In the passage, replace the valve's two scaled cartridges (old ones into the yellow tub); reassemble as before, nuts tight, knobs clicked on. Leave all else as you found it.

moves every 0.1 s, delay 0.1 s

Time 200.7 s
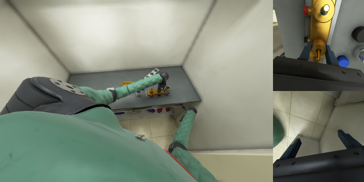C556 R641778338500600500578500562110e564675249 L560706391500600499515501599039e442660346 E534555

L500498498501551500500
L500498498501553500500
L500498498500553500500e498476527
L500498498500551500500
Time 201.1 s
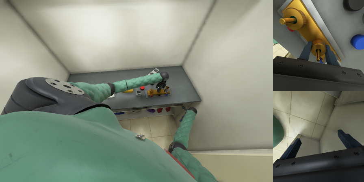C556 R641779338500600500578500562110e564675248 L560706391500600499573500568039e439652355 E534555

L500498498500552500500
L500498498500552500500e502478522
L500498498500552500500
L500498498500552500500
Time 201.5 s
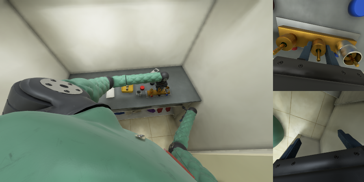C556 R641779338500600500578500562110e564675248 L560706391500600499599500488039e437640367 E534555

L500498498500551500500
L500498498500552500500e505480518
L500498498500552500500
L500498498500553500500
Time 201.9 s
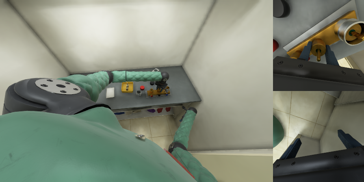C556 R641778338500600500578500562110e564675248 L560706391499600500564500423039e437632374 E534555

L500498498500552500500
L500498498500552500500e506481513
L500498498500553500500
L500498498500553500500
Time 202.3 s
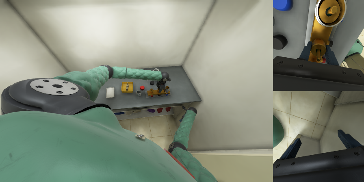C556 R641779338500600500578500562110e564675248 L560706391499600500492500400039e437624379 E534555

L500498498500553500500
L500498498500552500500
L500498498500553500500e508483511
L500498498500552500500
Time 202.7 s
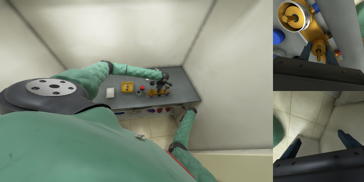C556 R641779338500600500578500562110e564675248 L560706391500600501425500434039e439617384 E534555

L500498498500552500500
L500498499500552500500
L500499499500553500500
L500499499500553500500e511485508
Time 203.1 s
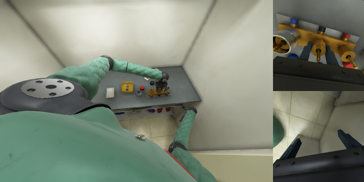C556 R641779338500600500578500562110e564675248 L560706391500600501400500505039e440610387 E534555

L500499498500552500500
L500499498500540500500
L500499498500521500500
hold
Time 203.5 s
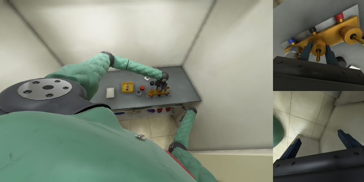C556 R641779338500600500578500562110e564675248 L560707391501600500418500557039e442606390 E534555

hold
L500498498500500500500
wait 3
L500498498500500500500
hold
hold
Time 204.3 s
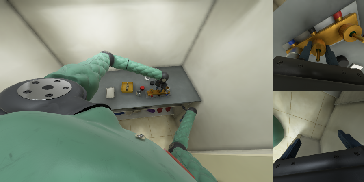C556 R641779337500600500578500562110e564675248 L560707390501600500419500559039e442605390 E534555

hold
L500498498500499500515
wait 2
L500498499500500500500
hold
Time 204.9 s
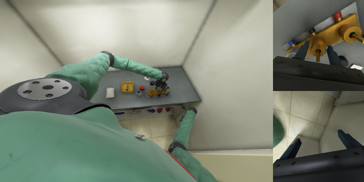C556 R641779338500600500578500562110e564675248 L560707390501600500419500559054e442605390 E534555

L501498499500486500500
L501499499500466500500
L500499499500453500500
L500499498500449500500
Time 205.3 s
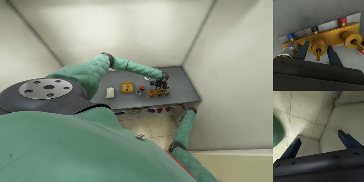C556 R641779338500600500578500562110e564675248 L560707391501600500402501521054e440609388 E534555

L500498498500448500500e503515493
L500499498500448501500
L501498499500449501500
L500499499501448500500
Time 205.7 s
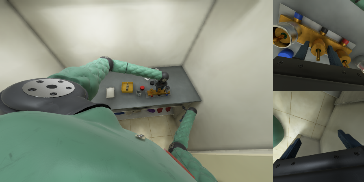C556 R641779338500600500578500562110e564675248 L560706390500600500410500456054e439613386 E534555

L500499499501448500500
L500499499500448500500
L500498499500448500500e503517490
L500499499500448500500
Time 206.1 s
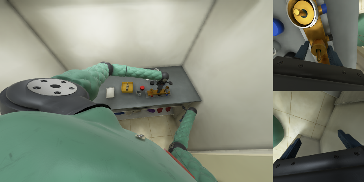C556 R641778338500600500578500562110e564675248 L560706391500600500476500403054e438623380 E534555

L500498498500448500500
L500499498500448500500
L500499499501449500500e505517488
L501499498501449500500
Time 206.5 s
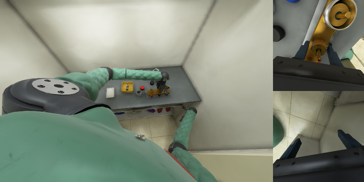C556 R641779338500600500578500562110e564675248 L560706391500600500550500413054e437630375 E534555

L501498499500447500500
L500499498500448500500
L500499499500448500500e506519484
L500498498500449500500
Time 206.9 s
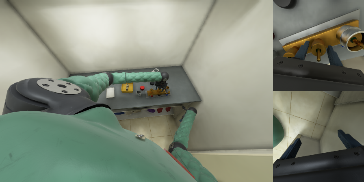C556 R641779338500600500578500562110e564675248 L560707391500600499596500474054e437639368 E534555

L500498499500449500500
L500499498501447500500
L501499498501447501500e510521480
L500499499500447501500
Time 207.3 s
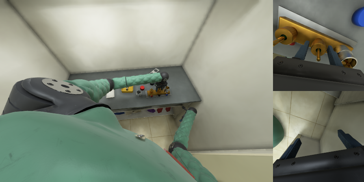C556 R641779338500600500578500562110e564675248 L560707391500600499588500548054e438648359 E534555

L501498499500448500500
L500499499501448500500e512522476
L500499498501448500500
L500498499501448500500e516521474
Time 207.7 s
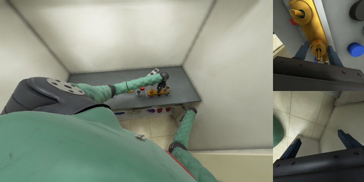C556 R641779338500600500578500562110e564675249 L560706391500600499530500595054e441657349 E534555

L500499498500459500500
L501498499500480500500
hold
hold
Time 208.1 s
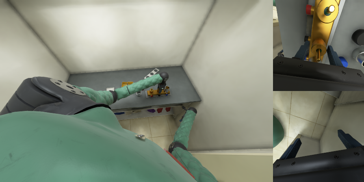C556 R641779338500600500578500562110e564675249 L560706391501600499493501600054e444662343 E534555

L500499499
L500499499501500500460
L500498498501500500460
L500498498500500500460
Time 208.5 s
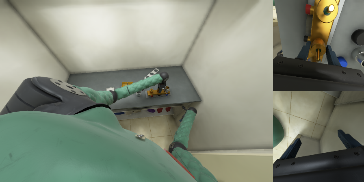C556 R641779338500600500578500562110e564675249 L560707391501600500493500600039e443662343 E534555

L500498498500500500490
L500498498500512500490
L500498498500533500490e497484523
L500498498500547500500
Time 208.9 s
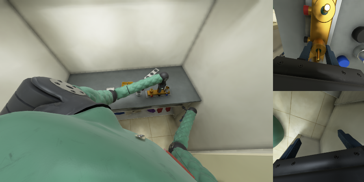C556 R641779338500600500578500562110e564675249 L560707391501600500514500599039e442659346 E534555

L500498498500552500500
L500498498500553500500e497476529
L500498498500552500500
L500498499500552500500
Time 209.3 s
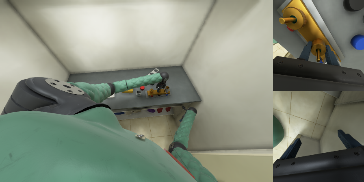C556 R641779338500600500578500562110e565675248 L560707391500600499579500562039e438650358 E534555

L500498499500553500500
L500498499501552500500e502477523
L500498499501551500500
L500498499500552500500
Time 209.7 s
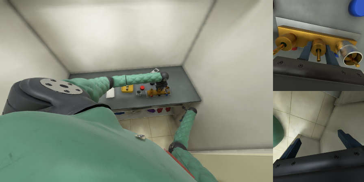C556 R641779338500600500578500562110e564675249 L560707391500600499599500489039e437640367 E534555

L500498499500552500500
L500498499500552500500e505480517
L501498499500552500500
L501498499500552500500
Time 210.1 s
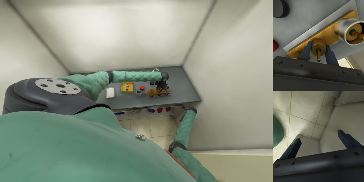C556 R641779338500600500578500562110e564675248 L560707391500600500571500429039e437634372 E534555

L501498499500552500500
L500498499500553500500e507481514
L501498499500553500500
L501498499500553500500
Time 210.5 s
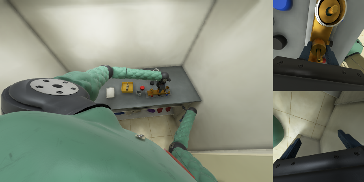C556 R641779338500600500578500562110e565675248 L560707391499600500492500400039e438624380 E534555

L501498498500553500500
L501498498500552500500e508483511
L501498498500551500500
L501498498500553500500
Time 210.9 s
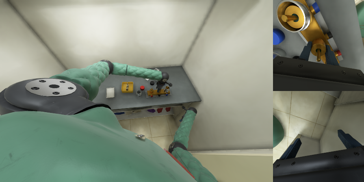C556 R641779338500600500578500562110e565675248 L560707391500600500425500434039e439617384 E534555

L501498498500552500500
L500498498500552500500
L500498498500553500500e510485509
L500499498500553500500
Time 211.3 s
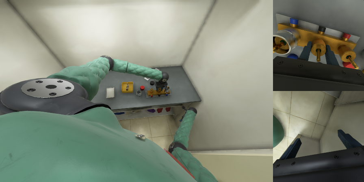C556 R641779338500600500578500562110e564675248 L560707391500600500400500505039e441610388 E534555

L501499498500553500500
L501498498500541500500
L500498498500520500500
hold
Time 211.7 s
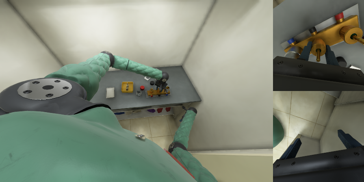C556 R641779338500600500578500562110e564675248 L560707391500600500418500557039e442605390 E534555

hold
L500498498500500500515
hold
hold
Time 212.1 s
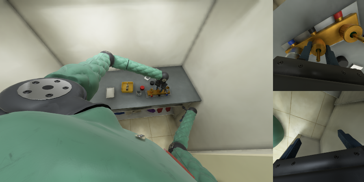C556 R641778337500600500578500562110e564675248 L560707390500600500419500558054e442605390 E534555

hold
L501499499500496500500
L501499499500477500500
L500499499500456500500e502513494
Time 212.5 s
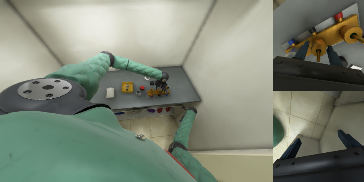C556 R641779338500600500578500562110e564675248 L560707391500600500412500547054e442607389 E534555

L499499499500445500500
L500498499501444500500
L500498498500443500500
L501498498500445500500
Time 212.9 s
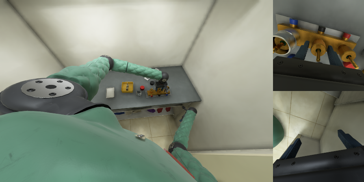C556 R641779338500600500578500562110e564675248 L560707391500600500403500477054e440612387 E534555

L500499499500445500500e503516491
L500499499500444500500
L500499499500444501500
L500499498500445501500
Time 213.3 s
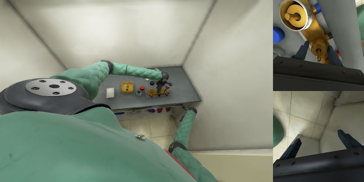C556 R641779338500600500578500562110e564675248 L560707391500600500461500408054e438621381 E534555

L500498499501444500500
L500499499501444500500e502519488
L500499498500445500500
L500498498500443500500
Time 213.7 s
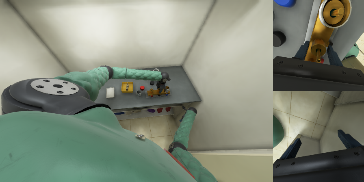C556 R641778338500600500578500562110e564675248 L560707391500600500541500409054e437629376 E534555

L500499498500444500500
L500499499501443500500e505520484
L500499499501444500500
L501498499500445500500
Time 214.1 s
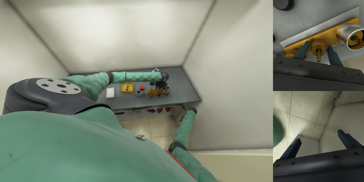C556 R641779338500600500578500562110e564675248 L560707391500600500595500468054e436638369 E534555

L501499498500443500500
L500498499500444500500e508522481
L500499498500444500500
L500499499501444500500
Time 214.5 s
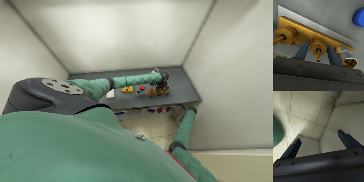C556 R641779338500600500578500562110e564675248 L560707391500600499587500550054e437648360 E534555

L501499498501445501500e513522476
L500498498500443501500
L501498499500444500500
L500500499501448500500e515521474
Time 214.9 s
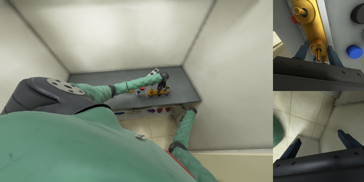C556 R641779338500600500578500562110e564675249 L560707391501600499522501597054e441658348 E534555

L500499499501467500500
L500498499501488500500
hold
hold
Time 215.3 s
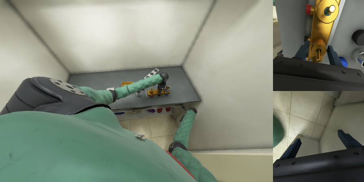C556 R641779338500600500578500562110e564675249 L560707391501600500492500600054e443661344 E534555

L500498499500501500460
L500498499500500500460
L500498499500500500460
L501499498500500500460
